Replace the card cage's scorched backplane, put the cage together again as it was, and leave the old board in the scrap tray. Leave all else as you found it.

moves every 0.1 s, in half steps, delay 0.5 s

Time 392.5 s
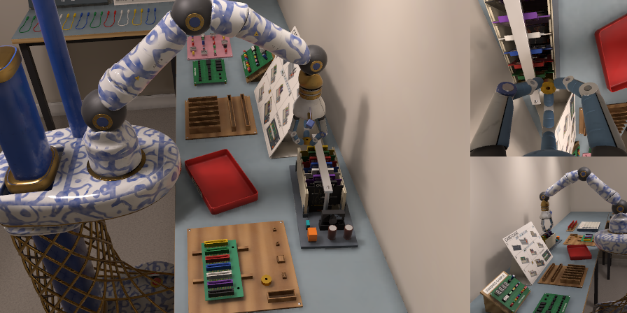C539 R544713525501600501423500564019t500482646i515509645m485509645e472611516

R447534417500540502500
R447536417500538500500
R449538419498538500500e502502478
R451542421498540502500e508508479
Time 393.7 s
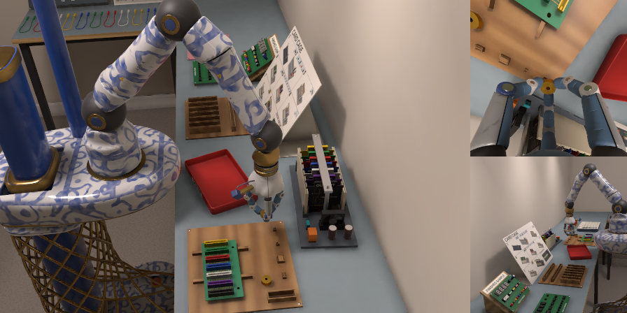C539 R512737475500600500499500600019t500482646i515509645m485509645e470610497

hold
hold
hold
hold
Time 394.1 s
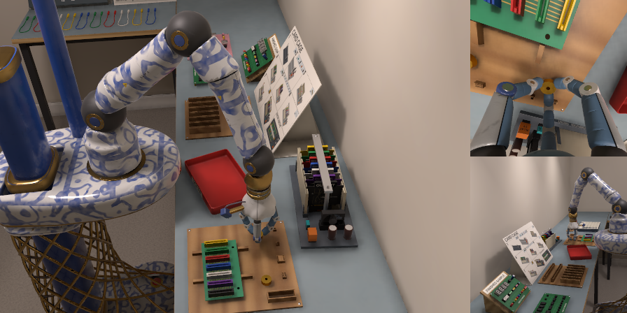C539 R510748471500600500512500599019t500482646i515509645m485509645e475616493

Rt500506497i495495497m505496497
R500498500t500501500i499500500m501500500
Rt500499500i501501500m499500500
Rt500499500i501501500m499501500
Rt500498500i502501500m498501500
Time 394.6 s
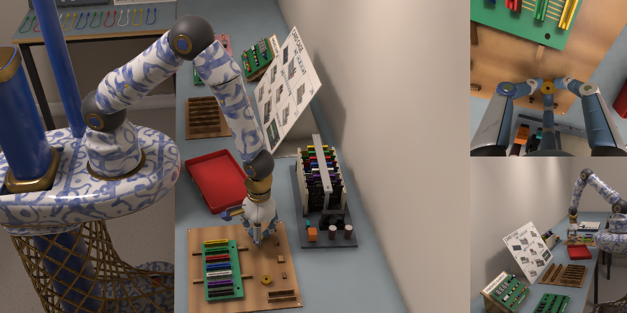C539 R510749471500600500512500599019t500481646i515509645m485508645e475616493

Rt500498500i502501500m498501500
hold
Rt500498500m498501500
Rt500498500i502501501m497502501
R500488500i503501501
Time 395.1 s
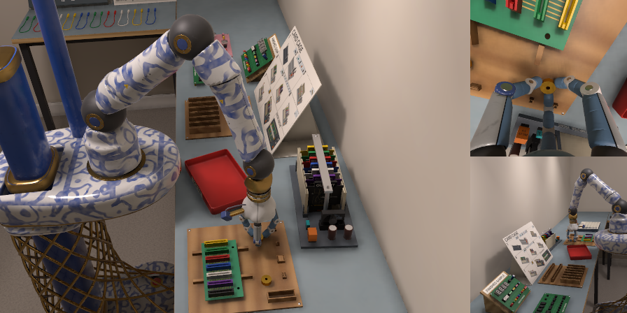C539 R510749471500600500512500599024t500479646i517510645m483510646e475616493

R500466500t500499500
R505444507500508500500m499501500
R518430518500520500500m499501500
R533432531500530502500
R545444540500536502500
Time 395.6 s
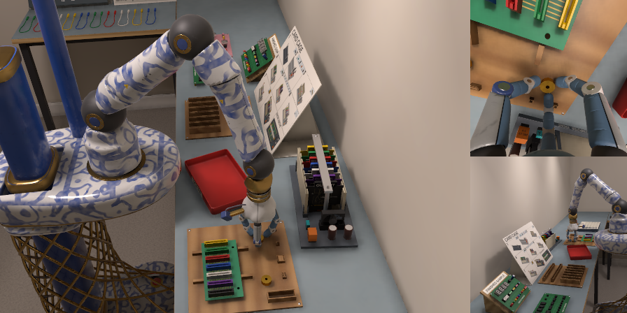C539 R510748471500600500512500599031t500476647i519512646m480512646e475616493

R548460543498538502500
R545472540498538500500
R533482531500530500500
R517492516502516500500
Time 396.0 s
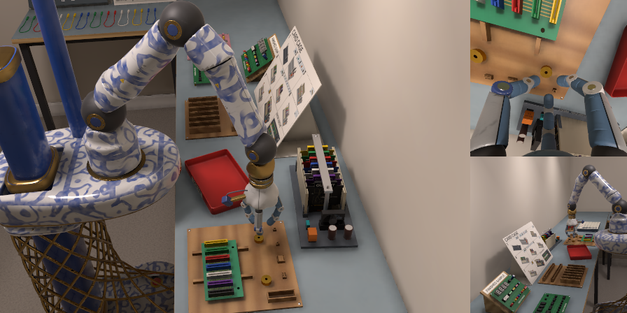C539 R513735474501600500524500597033t500475647i521512646m479512647e469609500

hold
R500500500500500500500
hold
hold
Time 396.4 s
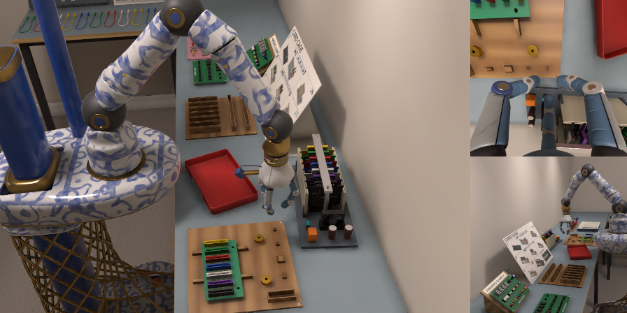C539 R522728483500600499548501588033t500475647i521512646m479513647e470609508

Rt500497501i503502501m497501501
Rt500483505i515509505m486508505
Rt500466505i532519505m468518505
Rt500456500i542524500m459524499
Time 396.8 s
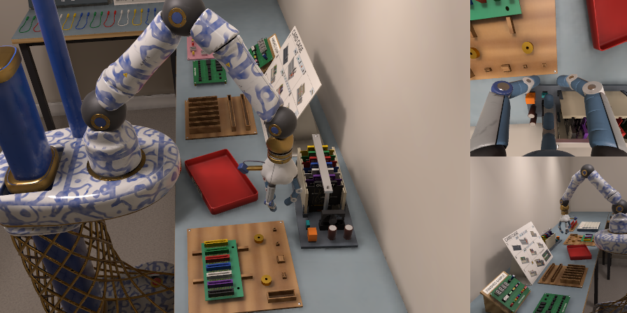C539 R523728483500600500550500587033t500475647i521512646m479513647e470609509

Rt500462496i535520495m465520495
Rt500476495
hold
hold
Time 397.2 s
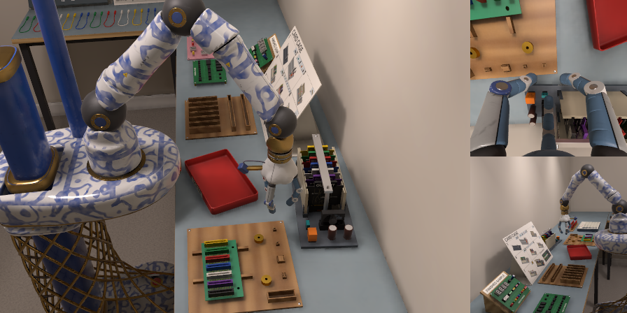C539 R523728483500600500550500587068t500457652i536521651m464521652e470609509

hold
R500482500t500511500i495497500m504498500
R500464500500502500500t500513500i490494500m509495500
R507452507500512500500t500511500i490494500m510495500
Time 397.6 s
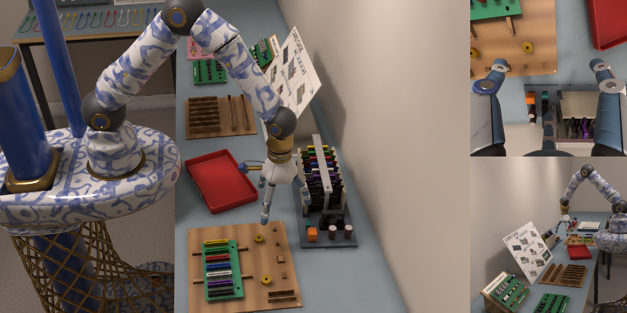C539 R523728483500600500550500587142t500419647i570540647m430540647e470609509

R515450513500522500500t500507499i491495499m509495499e486488525
R526454522500528500500t500505499i490494499m509495499
R533462531500530500500t500505500i490494500m509495500
R539470536500532500500t500506500i489494500m510494500
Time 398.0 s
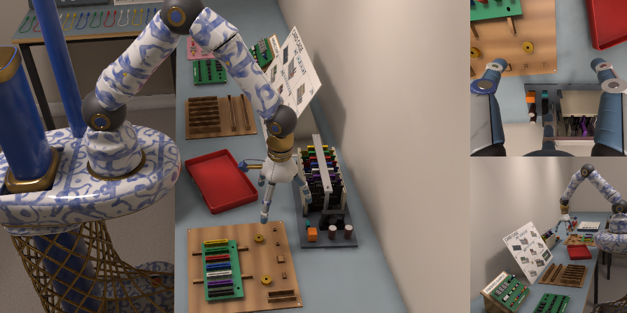C539 R523725483500600500550500587133t500427647i565537647m434538647e469608509

R541476538500532500500t500507500i489494500m510494500
R543480538500530500500t500507500i489494500m510494500
R545484538500530500500t500508500i489494496m510494499
R545488540500530500500t500508500i490494492m510494495
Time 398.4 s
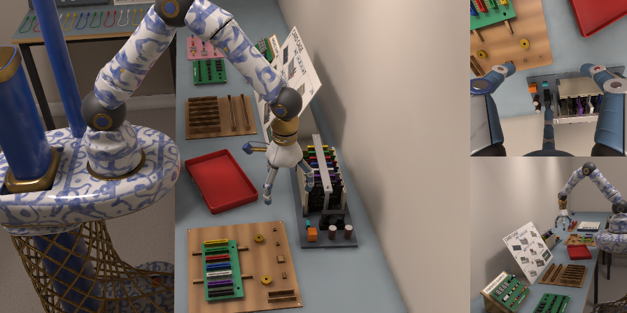C539 R528715488500600500565500576109t500436647i552530646m446531647e467606514

R545490540500530500500t500509500i491495491m510494491
R544492542500530498500t500509500i496497494m505497494
R545496540500532498500t500511494i497498495m504498494
R545500540500532500500t500512490m504498495
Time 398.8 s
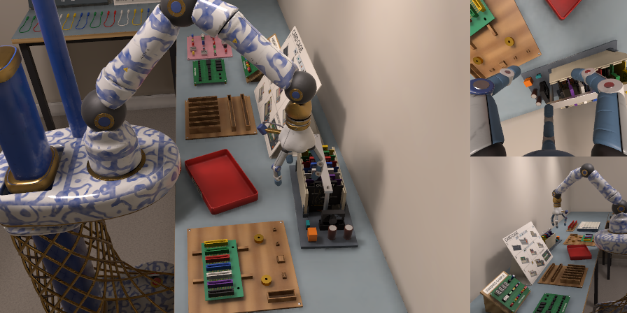C539 R537711496500600500580500559083t500445647i539523645m459524646e470609519

R545502540500532500500t500510491i499500500m501499500
R545506540500532498500t500505499i495497497m505497497
R543510540500534498500t500497503i500500499m501499498
R537522533500536498500t500499499
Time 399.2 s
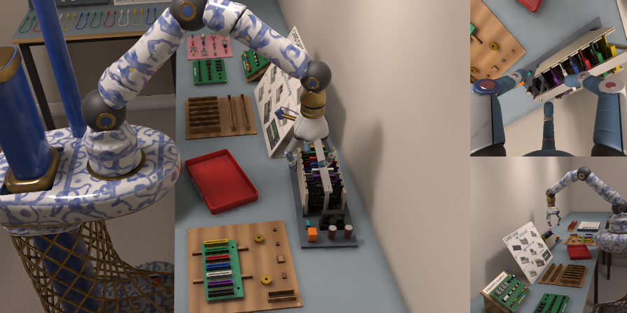C539 R546709504500600500592500540060t500457645i530517636m468518638e474614524

R530532527500534498500t500503496i501500500m499500500
R517534516500522498500t500505497i495497498m505497498
R505528507t500501497i501500500m499501500
R500516500i502501501
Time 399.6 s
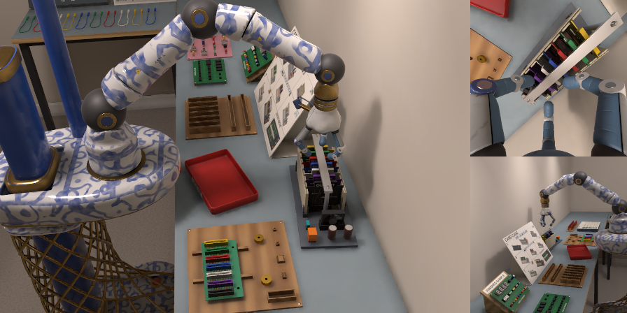C539 R555710513499600500599501517049t500465640i527515633m473516634e480622528

Rt500499498
hold
hold
R498516500502498500500
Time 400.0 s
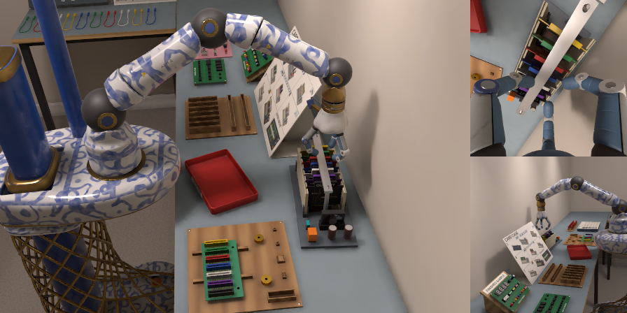C539 R559717517500600499600500500045t500468636i526515633m474515633e483629530

R498532500t500503499i498499499m503498499
R498534500t500505499i496498499m504497499
R500524500i496498499
R500512500i497498499m504498499
Rt500496501i495497500m505497500
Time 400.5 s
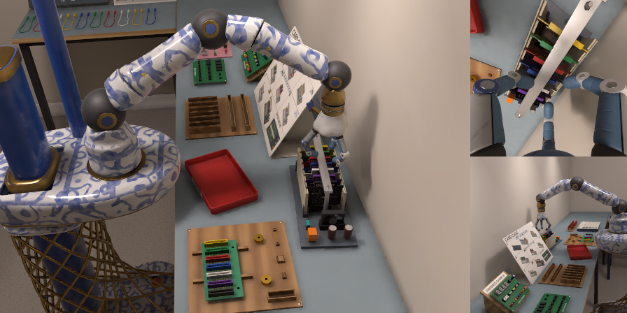C539 R559717516500600500600500501050t500467634i529516634m471517634e484629530

Rm505498500
Ri495498500m505498500
R500500500i495497500m505497500
Ri495497500m505497500
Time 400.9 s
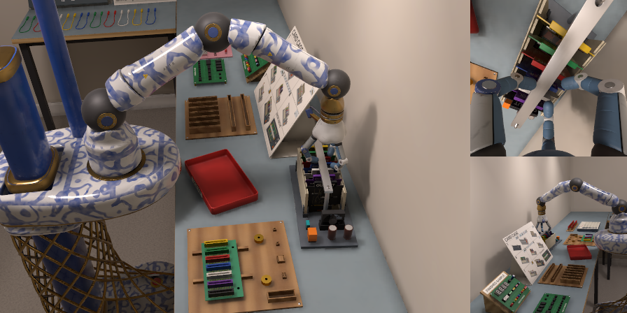C539 R559724516500600500600500501042t500471633i525514633m475514633e485631530

Ri495497500m505497500
Ri495497500m505497500
Ri495497500m505497500
Ri495497500m505497500
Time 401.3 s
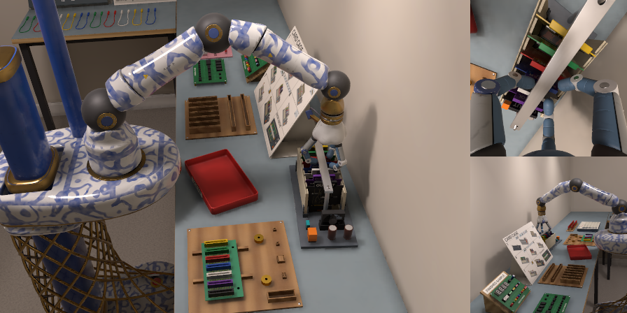C539 R559724516500600500600500501036t500467634i520512633m480512633e485631530

Ri495497499m505497499
Ri495497499m505497499
Ri495497500m505497500
Ri496498500m504497500
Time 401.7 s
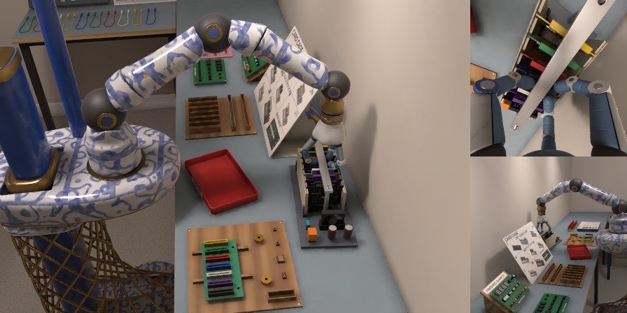C539 R559724516500600501600500501027t500468633i514508633m486508633e485631530

Rm502499500
Rt500504499i495497496m505497496
Rt500508497i491495491m509495491
Rt500511496i487493488m513493488
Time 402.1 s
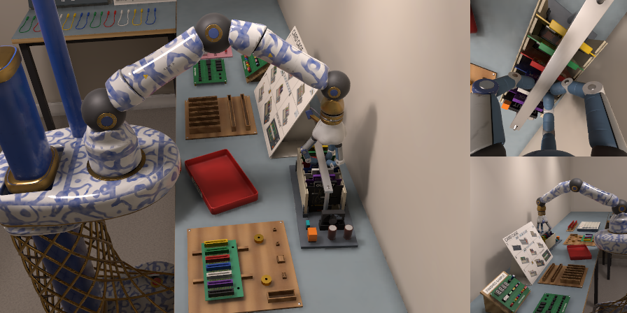C539 R559724516500600501600500501018t500468633i508505633m492505633e485631530

Rt500510496
Rt500510496
hold
R500496500
R500492500
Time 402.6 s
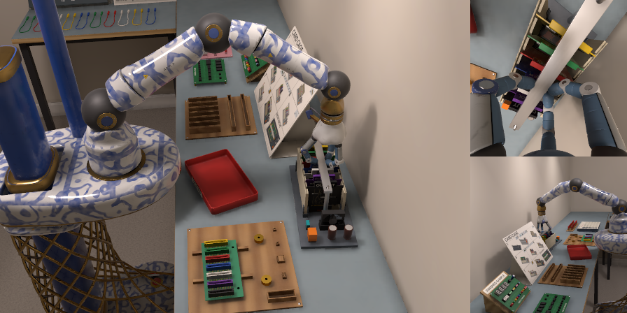C539 R559724516500600500600500501014t500469633i507503633m494503633e485631530

R500486500
R500482500
R500478498
R500476498
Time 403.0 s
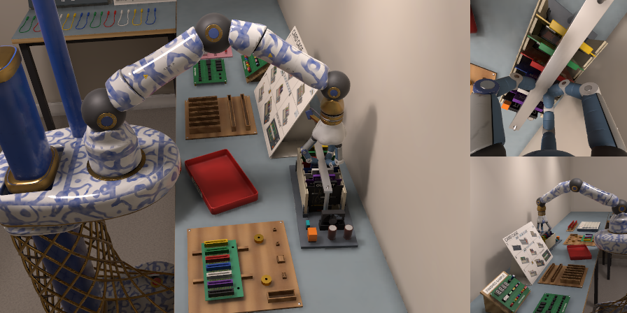C539 R559724516500600501600500501013t500470633i506504632m494504632e485631530

R500472500e495494506
R500472500
R498480500500500502500
hold
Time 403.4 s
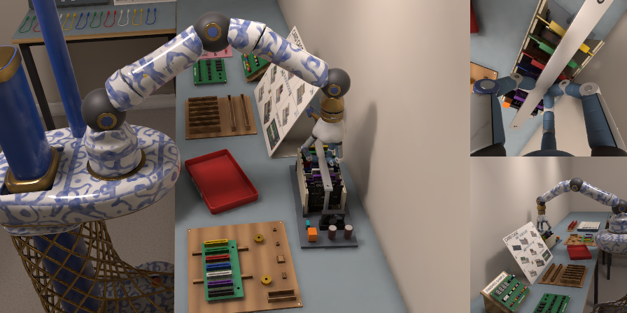C539 R559721517500600501600500501013t500470633i506504632m494504632e484630530

hold
hold
R485492483500498502500
R467488461502498504500
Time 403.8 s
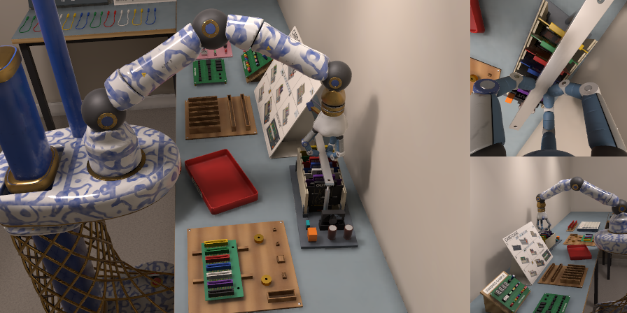C539 R559716517500600500600500501013t500470633i506504632m494504632e483628530

R449492439501498506500
R440500428501496506500
R437506422499496506500
R433510420499498506500
